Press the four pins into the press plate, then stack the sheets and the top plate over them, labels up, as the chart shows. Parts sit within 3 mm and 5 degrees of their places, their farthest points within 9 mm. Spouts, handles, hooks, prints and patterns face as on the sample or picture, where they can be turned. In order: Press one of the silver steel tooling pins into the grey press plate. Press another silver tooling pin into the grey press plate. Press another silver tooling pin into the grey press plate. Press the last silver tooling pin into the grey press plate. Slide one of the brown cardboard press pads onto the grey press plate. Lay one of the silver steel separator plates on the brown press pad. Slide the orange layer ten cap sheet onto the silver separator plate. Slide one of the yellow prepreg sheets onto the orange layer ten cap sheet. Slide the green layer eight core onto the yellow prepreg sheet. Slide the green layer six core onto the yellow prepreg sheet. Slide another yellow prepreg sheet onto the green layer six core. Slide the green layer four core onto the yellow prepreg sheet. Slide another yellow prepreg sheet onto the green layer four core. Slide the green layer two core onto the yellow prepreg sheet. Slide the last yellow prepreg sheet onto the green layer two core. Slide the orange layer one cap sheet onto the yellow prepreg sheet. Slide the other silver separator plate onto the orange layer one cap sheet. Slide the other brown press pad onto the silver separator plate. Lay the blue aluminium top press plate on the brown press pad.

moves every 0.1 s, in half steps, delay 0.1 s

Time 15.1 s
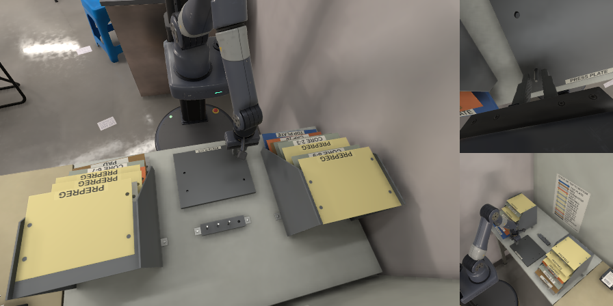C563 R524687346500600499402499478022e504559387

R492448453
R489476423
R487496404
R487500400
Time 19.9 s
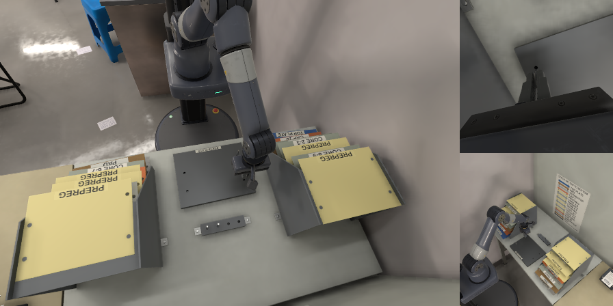C563 R530684321500600499402499479007e505568377

hold
R498498501
hold
R498500501
R498508501
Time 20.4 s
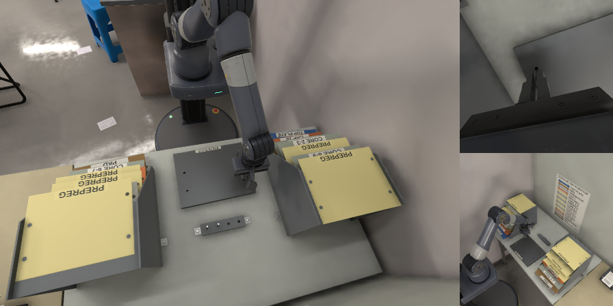C563 R530687321500600500402500479007e505569376

R498516501
R498518501
R499516503
R498510501
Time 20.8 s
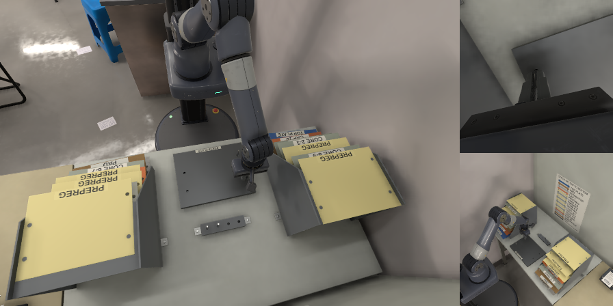C563 R530690321500600500402500479007e506571375

hold
hold
R498506501
R498514501
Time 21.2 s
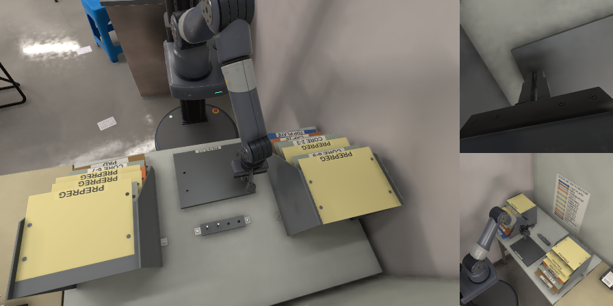C563 R530691321500600500402500479007e506572374

R498518501
R498520501
R498516501
hold
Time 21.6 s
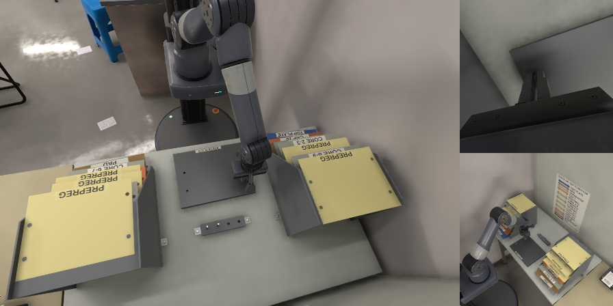C563 R530693321500600500402500479007e507573374

hold
R498516501
hold
R498518501
R498516501
R498508501
R498498501
R498496501
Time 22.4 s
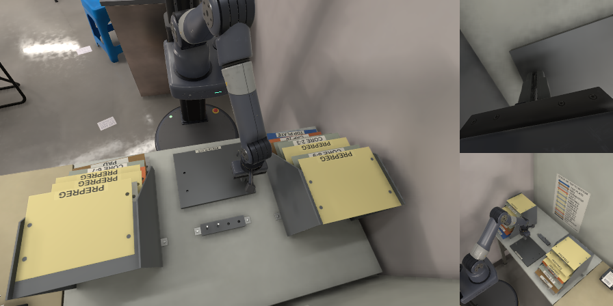C563 R530693321500600500402500479007e507573374

hold
hold
R498496501500500500515
hold
hold
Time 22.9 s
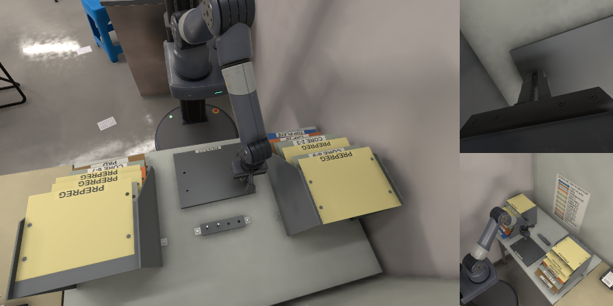C563 R530693321500600500402500479013e507573374

hold
R499486503
R499462503
R497440499
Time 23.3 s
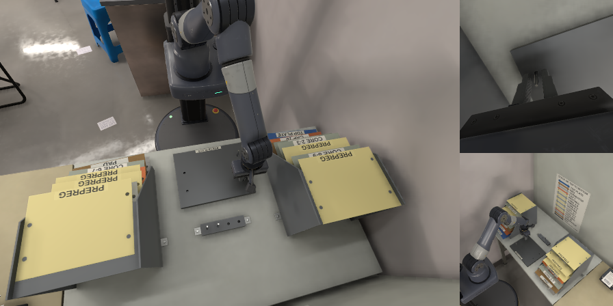C563 R530691321500600500402500479022e506572374

R495428494
R483436475
R466462443
R454488420
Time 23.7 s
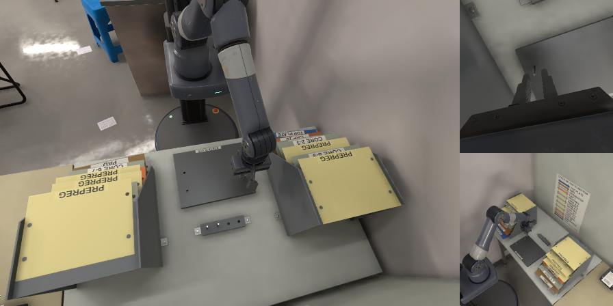C563 R528677317500600500402500479022e503566379

R451498413
R449500414
R448500412
R451500413
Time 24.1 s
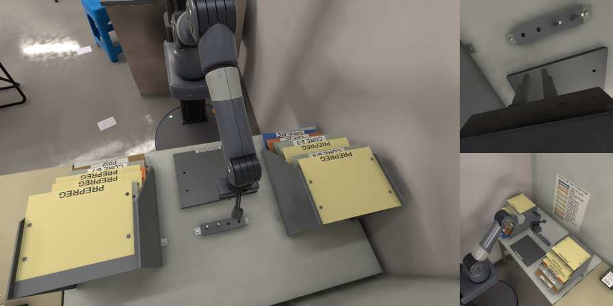C563 R517677298500600500402500479022e498574369

R451500413
R459512429
R475532459
R489536483
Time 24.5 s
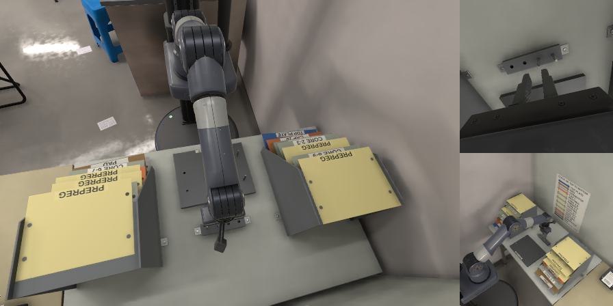C563 R507679281500600500402500479022e493588359

R496518495
hold
hold
hold
R501518502
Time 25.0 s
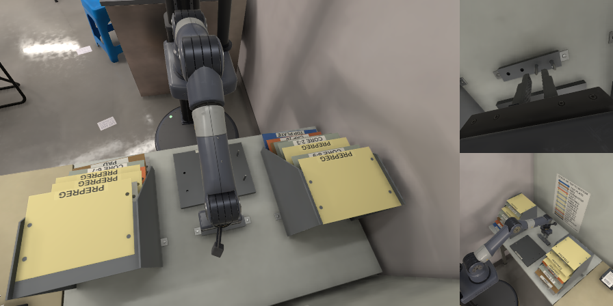C563 R506683280500600500402500479022e493592356

R501538502
R499548503
R498542501
R498524501
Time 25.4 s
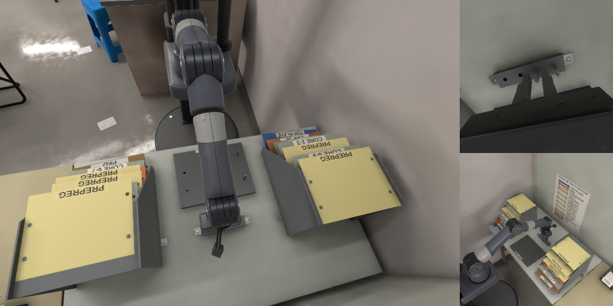C563 R506691280500600500402500479022e493595355

hold
R499498503
R499498503498500501478
hold
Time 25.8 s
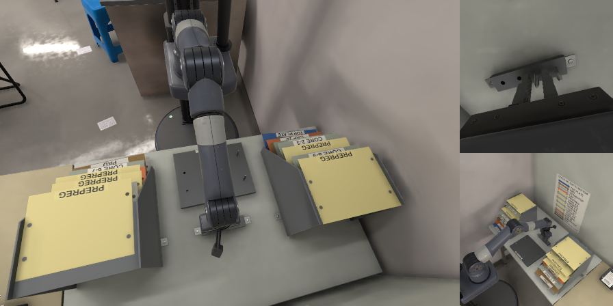C563 R506693280500600500402499479022e493597354

hold
hold
hold
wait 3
R498476501
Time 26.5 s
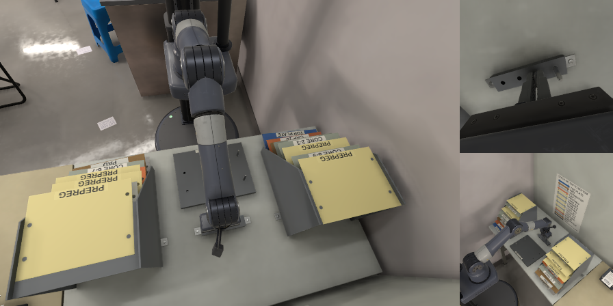C563 R506693280499600499402499479006e493597355

R499452503
R495438507
R487440520
R466460545
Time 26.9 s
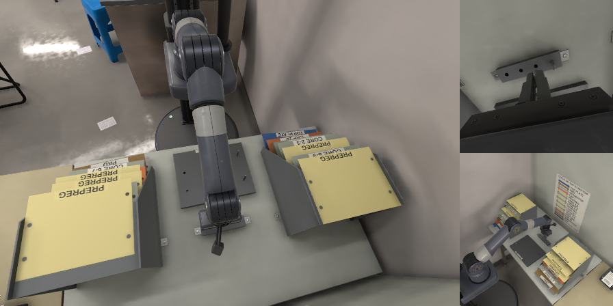C563 R506683281499600499402499479006e493592357

R449484574
R440498587
R437500591
R437502591
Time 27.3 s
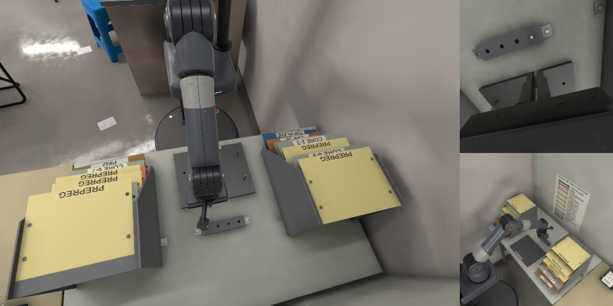C563 R495680296499600499402499479006e488576365

R439502590
R439502590
R442502586
R448508576
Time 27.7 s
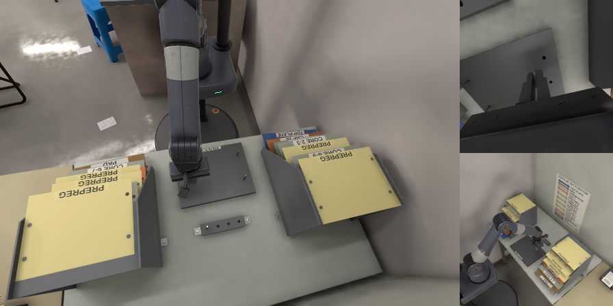C563 R482681316499600499402499479006e481564375

R457514563
R475522535
R491528513
R499520503
